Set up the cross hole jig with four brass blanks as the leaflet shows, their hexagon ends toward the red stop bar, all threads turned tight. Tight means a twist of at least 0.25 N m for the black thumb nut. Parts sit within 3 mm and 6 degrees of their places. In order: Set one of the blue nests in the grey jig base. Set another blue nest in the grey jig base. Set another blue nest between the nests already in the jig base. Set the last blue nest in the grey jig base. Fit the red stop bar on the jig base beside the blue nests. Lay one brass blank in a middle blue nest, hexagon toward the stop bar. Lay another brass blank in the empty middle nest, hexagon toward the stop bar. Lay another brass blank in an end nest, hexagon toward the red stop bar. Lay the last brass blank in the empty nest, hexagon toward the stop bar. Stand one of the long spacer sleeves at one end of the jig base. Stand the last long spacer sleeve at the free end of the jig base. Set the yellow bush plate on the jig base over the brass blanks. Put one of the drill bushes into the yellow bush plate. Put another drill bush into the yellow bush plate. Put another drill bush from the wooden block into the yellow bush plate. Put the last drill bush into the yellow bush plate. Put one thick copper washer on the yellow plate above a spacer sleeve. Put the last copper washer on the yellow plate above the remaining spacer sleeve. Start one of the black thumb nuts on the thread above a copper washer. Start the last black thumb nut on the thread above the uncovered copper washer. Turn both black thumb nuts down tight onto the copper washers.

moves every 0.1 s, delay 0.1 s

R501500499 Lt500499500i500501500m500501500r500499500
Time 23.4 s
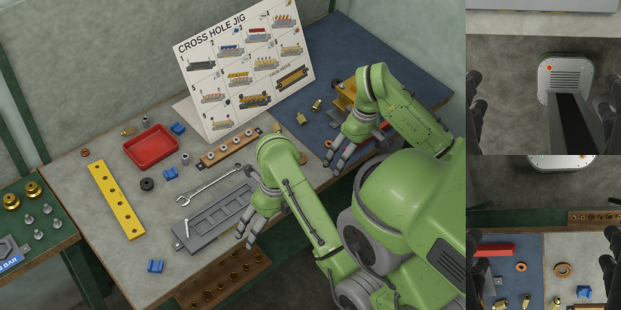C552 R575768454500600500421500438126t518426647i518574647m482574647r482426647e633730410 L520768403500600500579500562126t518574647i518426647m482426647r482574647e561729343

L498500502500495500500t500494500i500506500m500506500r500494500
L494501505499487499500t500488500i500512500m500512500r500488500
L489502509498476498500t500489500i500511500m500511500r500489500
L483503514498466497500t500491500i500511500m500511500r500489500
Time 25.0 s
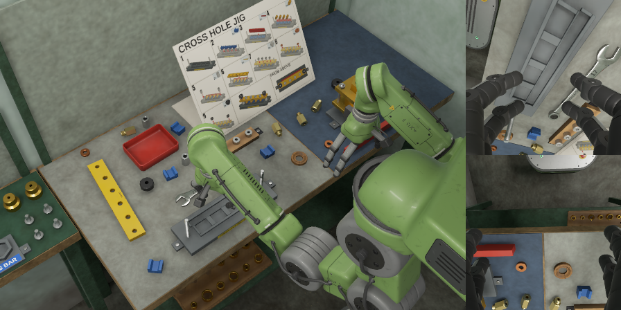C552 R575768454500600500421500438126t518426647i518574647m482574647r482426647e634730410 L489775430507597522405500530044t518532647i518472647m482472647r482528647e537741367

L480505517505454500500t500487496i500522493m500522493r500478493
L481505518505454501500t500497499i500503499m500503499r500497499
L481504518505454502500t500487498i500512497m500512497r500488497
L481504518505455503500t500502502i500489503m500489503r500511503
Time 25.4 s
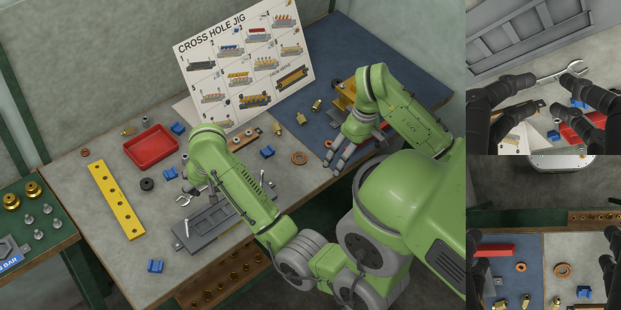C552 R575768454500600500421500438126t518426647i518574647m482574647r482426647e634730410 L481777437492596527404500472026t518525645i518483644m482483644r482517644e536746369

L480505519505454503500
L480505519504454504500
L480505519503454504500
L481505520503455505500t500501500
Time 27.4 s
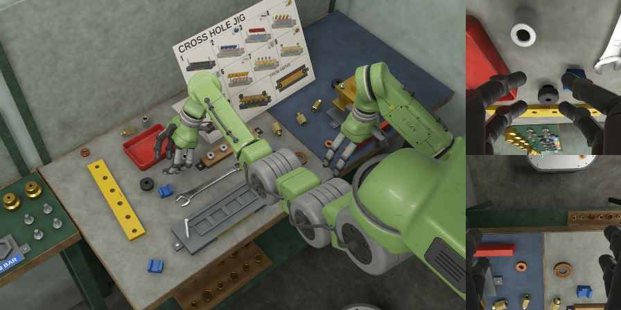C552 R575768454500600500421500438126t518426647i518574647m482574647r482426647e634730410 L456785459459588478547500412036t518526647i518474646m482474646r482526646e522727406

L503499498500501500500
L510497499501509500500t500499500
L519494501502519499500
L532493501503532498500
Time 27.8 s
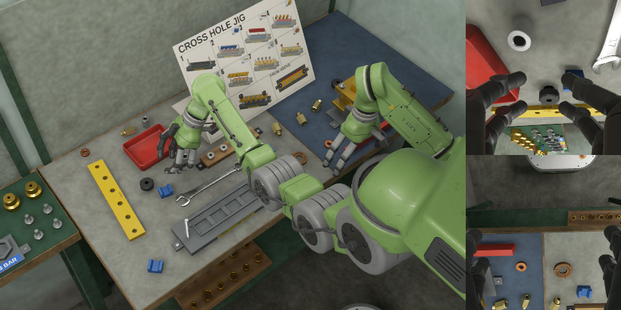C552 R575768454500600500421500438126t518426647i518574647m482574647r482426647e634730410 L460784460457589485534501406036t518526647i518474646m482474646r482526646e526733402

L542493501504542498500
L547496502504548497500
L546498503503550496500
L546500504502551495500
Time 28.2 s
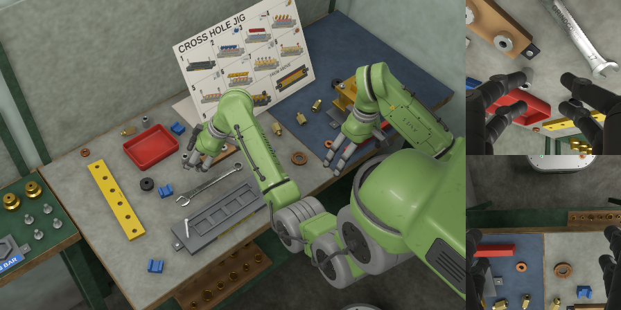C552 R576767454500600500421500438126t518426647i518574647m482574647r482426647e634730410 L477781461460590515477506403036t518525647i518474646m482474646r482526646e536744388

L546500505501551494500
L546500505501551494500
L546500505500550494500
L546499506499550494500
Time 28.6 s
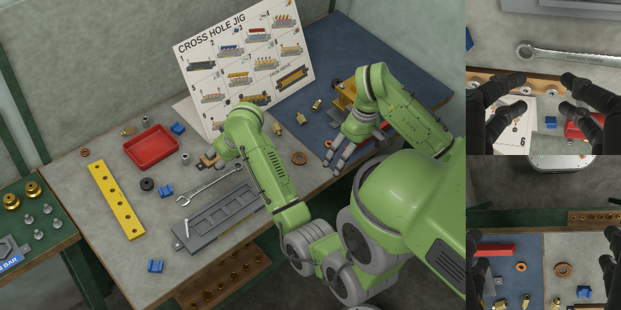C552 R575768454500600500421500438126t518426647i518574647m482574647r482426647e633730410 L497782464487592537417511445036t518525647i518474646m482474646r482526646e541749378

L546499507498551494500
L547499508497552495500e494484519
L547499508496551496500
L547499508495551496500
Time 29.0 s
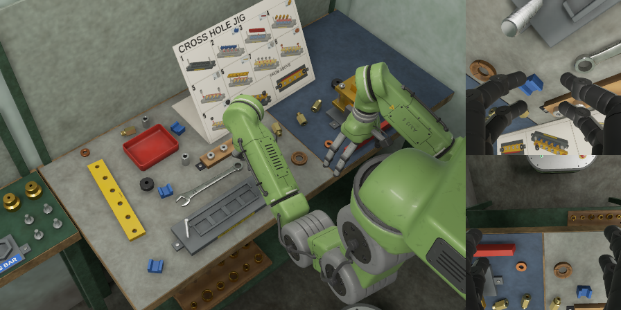C552 R575767454500600500421500438126t518426647i518574647m482574647r482426647e634730410 L518781466520593530403516515036t518525647i518474646m482474646r482526646e540746381

L546500507495550497500
L544498508496547498500
L540498506496542499500
L530498504497533500500
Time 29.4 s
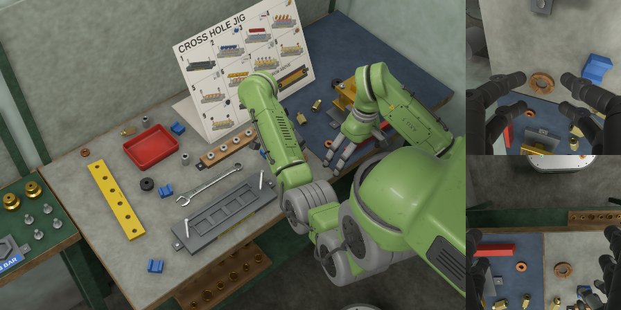C552 R575768454500600500421500438126t518426647i518574647m482574647r482426647e634730410 L537782469535594502436523574036t518525647i518474646m482474646r482526646e540736394

L520499502498522500500
L510499500499511500500
hold
hold
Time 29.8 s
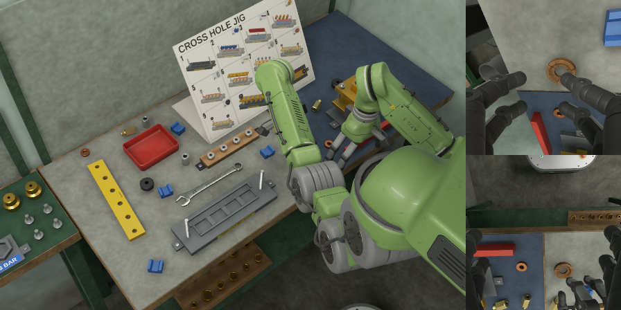C552 R575768454500600500421500438126t518426647i518574647m482574647r482426647e634729410 L545781470534594489460525588036t518525647i518474646m482474646r482526646e543729402

hold
hold
hold
B501502500
B504509500
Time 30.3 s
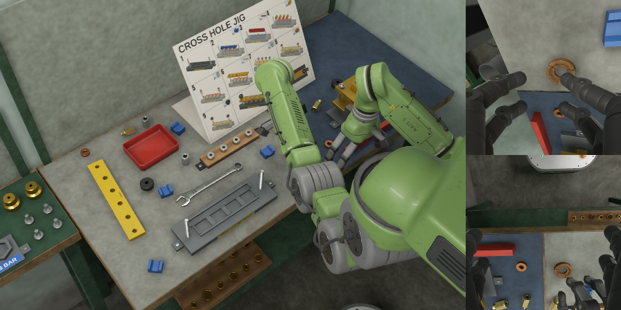C552 R575768454500600500421500438126t518426647i518574647m482574647r482426647e633729410 L545781470534594489459525588036t518525647i518474646m482474646r482526646e543729402

B508519500
B513529500
B517538500
B520546500
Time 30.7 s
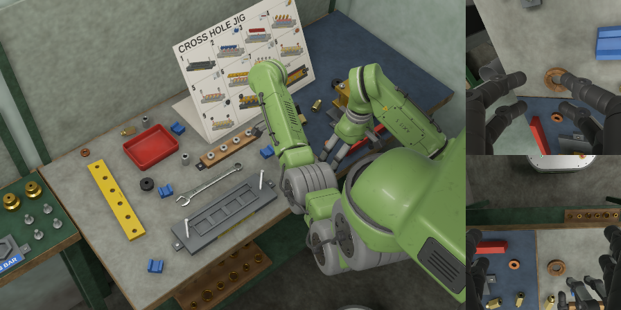C552 R569768453499600500421499438126t518426647i518574647m482574647r482426647e626729408 L538781468533594489459525588036t518525647i518474646m482474646r482526646e535729400

B523553500
B525557500
B526560500
B526561500
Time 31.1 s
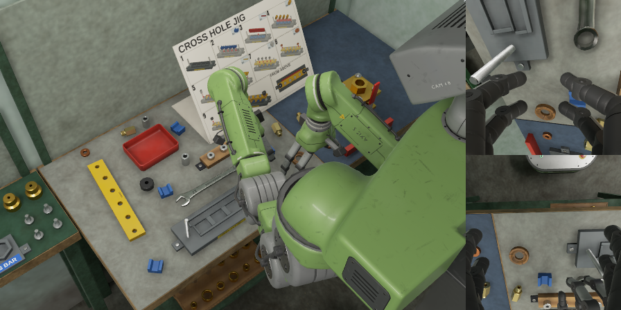C552 R541768446500600500421500438126t518426647i518574647m482574647r482426647e596729400 L510781461534594489459525588036t518525647i518474646m482474646r482526646e505729392

B526561500
B526560500
B525556500
B522550500
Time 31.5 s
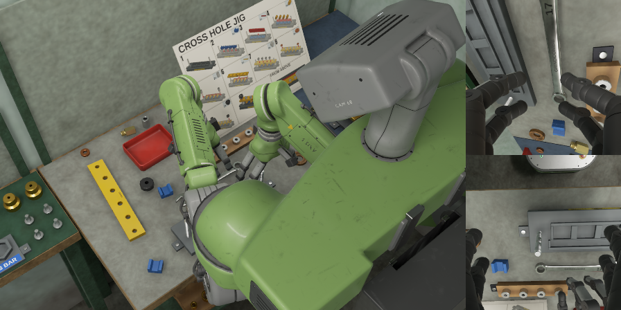C552 R517768439500600500421500438126t518426647i518574647m482574647r482426647e575729395 L486781455534594489459525588036t518525647i518474646m482474646r482526646e484729387

B519544500
B516536500
B512527500
B508517500
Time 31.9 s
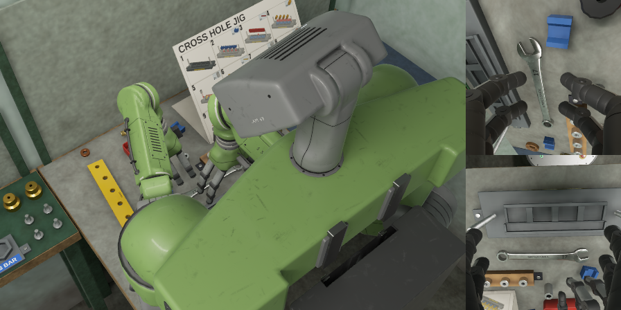C552 R495768433500600500421500438126t518426647i518574647m482574647r482426647e555729389 L465781449534593489459525588036t518525647i518474646m482474646r482526646e464729381

B503507500
hold
hold
L502499500
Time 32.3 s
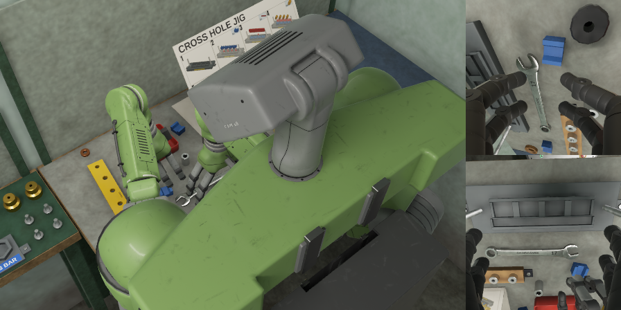C552 R491768432500600500421500438126t518426647i518574647m482574647r482426647e550729388 L460781448534593489459525588036t518525647i518474646m482474646r482526646e459729380

R499500499
hold
hold
hold
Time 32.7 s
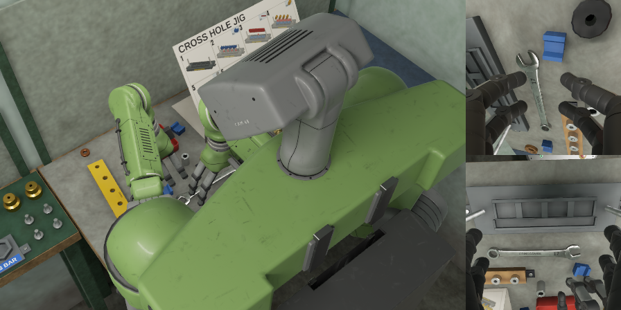C552 R492768433500600500421500438126t518426647i518574647m482574647r482426647e550730388 L461781448534594489459525588036t518525647i518474646m482474646r482526646e459729381

hold
hold
L501507499
L500514499501500501500
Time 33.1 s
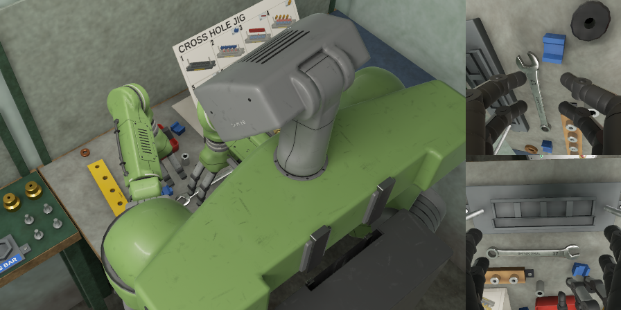C552 R492768433500600500421500438126t518426647i518574647m482574647r482426647e550730388 L461781448534594489459525588036t518525647i518474646m482474646r482526646e459730380

L500511499
hold
hold
L500499498
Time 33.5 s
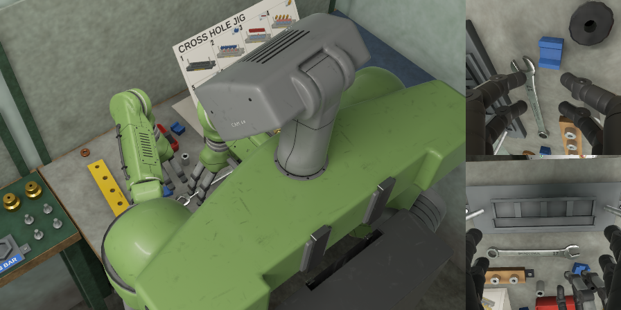C552 R491768433500600500421500438126t518426647i518574647m482574647r482426647e550730388 L461785448533594490459524588036t518525647i518474646m482474646r482526646e460731380

L500500498
L500505499
L500511499
L500514499
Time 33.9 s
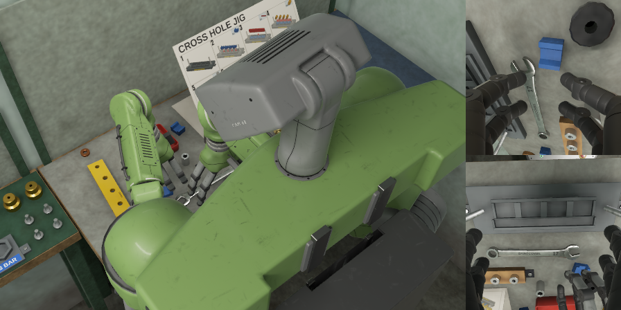C552 R492768433500600500421500438126t518426647i518574647m482574647r482426647e550730388 L461786448533594490459524588036t518525647i518474646m482474646r482526646e460732380

L500514499
L500511499
L500507499
hold
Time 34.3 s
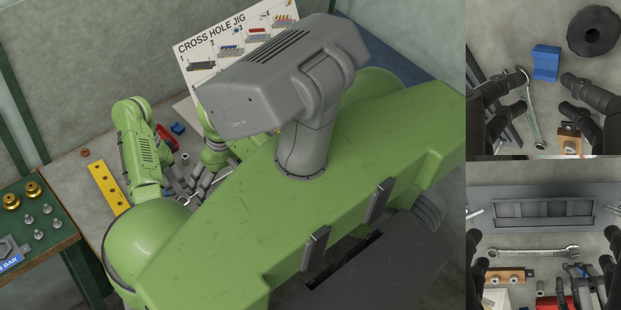C552 R491768433500600500421500438126t518426647i518574647m482574647r482426647e550730388 L461793448533594490459524588036t518525647i518474646m482474646r482526646e459734380

hold
L500500498
hold
Lt500498500i500502500m500502500r500498500
Lt500492500i500507500m500507500r500492500
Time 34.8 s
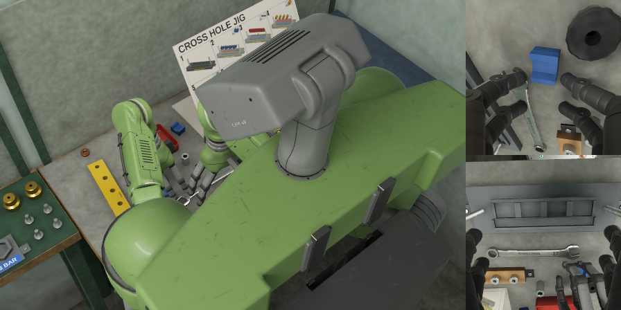C552 R492768433500600500421500438126t518426647i518574647m482574647r482426647e550730388 L461793448533594490459524588035t518525646i518474646m482474646r482526646e460734380

Lt500488500i500511500m500511500r500489500
Lt500496500i500508500m500508500r500492500
Lt500495497i500509497m500507497r500493497
Lt500486493i500522490m500517492r500483492
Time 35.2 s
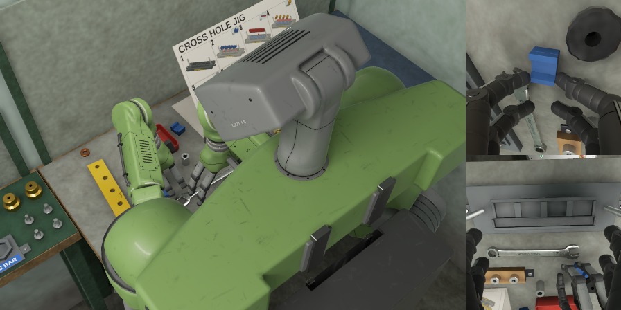C552 R491768433500600500421500438126t518426647i518574647m482574647r482426647e550730388 L461793448533594490459524588025t518519647i518479647m482483646r482516646e460734380

Lt500477488i500533482m500527484r500473484
Lt500477489i500531484m500522488r500478488
L500499500t500474489i500533484m500518491r500482491
L501499503t500474488
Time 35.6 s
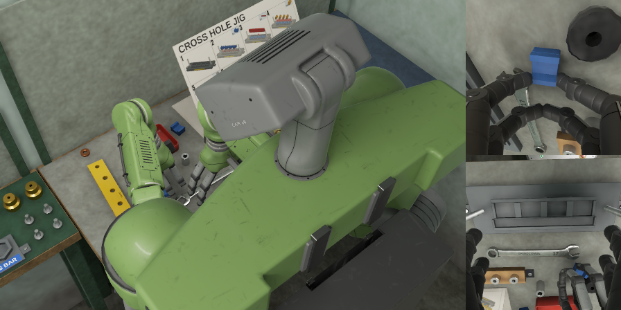C552 R492768433500600500421500438126t518426647i518574647m482574647r482426647e550730388 L461793448533594490459524588021t518518646i518481645m482495640r482505640e460734380

L501498506
L501498511
L501498516
L500499515
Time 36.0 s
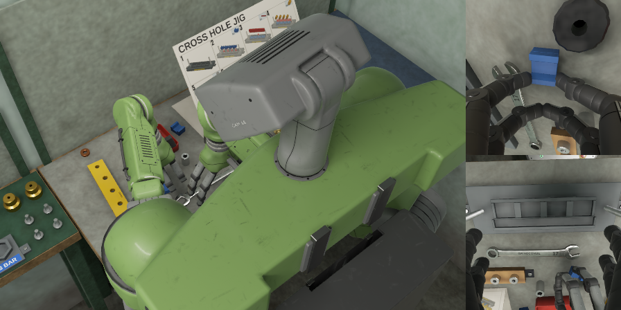C552 R492768433500600500421500438126t518426647i518574647m482574647r482426647e550730388 L461793453533594490459524588021t518518646i518481646m482495641r482505641e459731385

L500499511
L500499505
hold
hold
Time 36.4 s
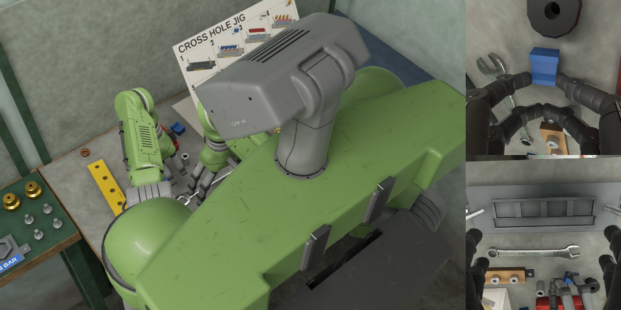C552 R492768433500600500421500438126t518426647i518574647m482574647r482426647e550730388 L461793457533594490459524588021t518518646i518481646m482495641r482505641e458728388

hold
hold
hold
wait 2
L500498499t500487495i500518493m500510495r500490495
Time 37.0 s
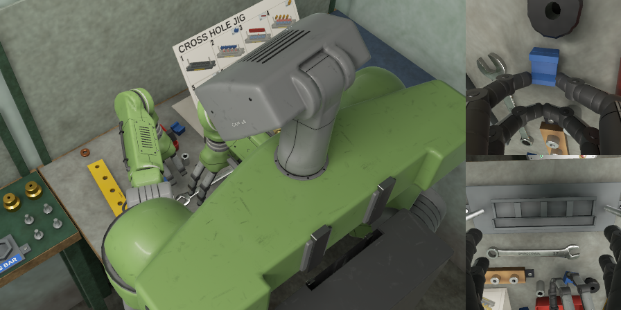C552 R492768433500600500421500438126t518426647i518574647m482574647r482426647e550730388 L461793456533594490459524588021t518518646i518481646m482495641r482505641e459728388

Lt500499500i500501500m500501500r500499500
Lt500501500i500499500m500499500r500501500
Lt500501500i500499500m500499500r500501500
Lt500501500i500499500m500498500r500502500
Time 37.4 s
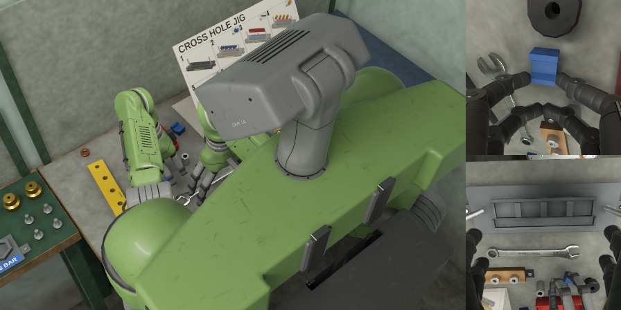C552 R492768433500600500421500438126t518426647i518574647m482574647r482426647e550730388 L461793457533594490459524588025t518520647i518479646m482493642r482507642e459728388

Lt500502500i500498500m500498500r500502500
L500499497504500500500t500507500i500494500m500488502r500512502
L500499496509500500500t500506500m500486503r500515503
L501500495512500501500t500503500i500497500m500486504r500514504
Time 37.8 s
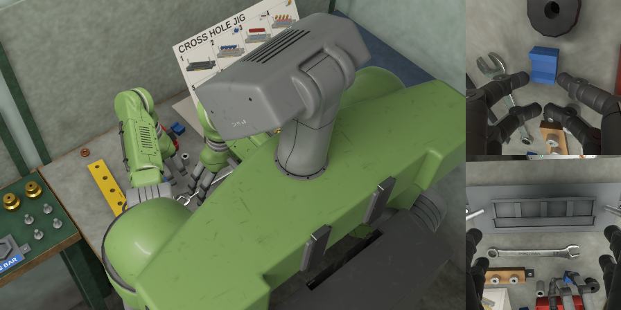C552 R492768433500600500421500438126t518426647i518574647m482574647r482426647e550730388 L461793456533594494459520589034t518525647i518475646m482486643r482513643e459732384

L501499495513499501500m500491503r500509503
L501499495512500501500i500501500
L500500497510500501500r500503500
L500500498506500500500m500498500r500502500
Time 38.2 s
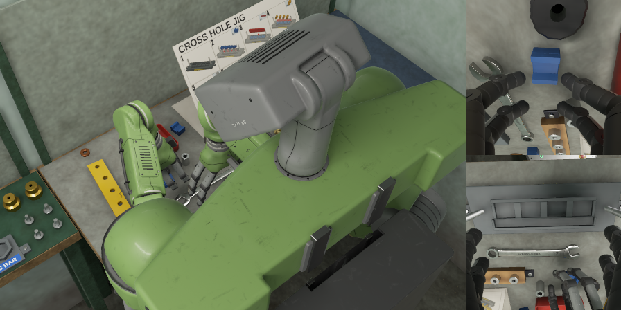C552 R492768433500600500421500438126t518426647i518574647m482574647r482426647e550730388 L461792455531594511459503591037t518526647i518473646m482475646r482525646e461740373

hold
hold
hold
hold
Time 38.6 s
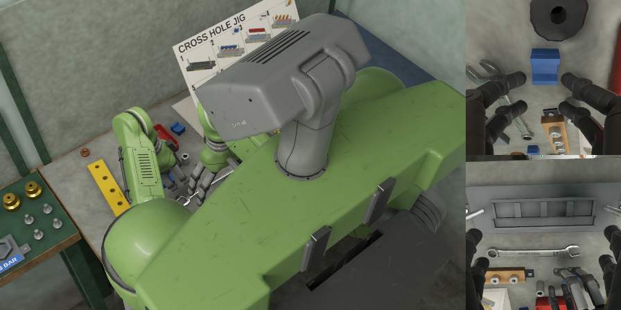C552 R491768433500600500421500438126t518426647i518574647m482574647r482426647e550730388 L461793455532594514459500591036t518526647i518474646m482474646r482526646e461741372

Rt500503500i500498500m500498500r500502500 Lt500497500i500502500m500502500r500498500
Rt500508500i500492500m500492500r500508500 Lt500492500i500508500m500508500r500492500
Rt500512500i500488500m500488500r500512500 Lt500488500i500511500m500512500r500489500
Rt500510500i500489500m500489500r500511500 Lt500489500i500511500m500512500r500489500
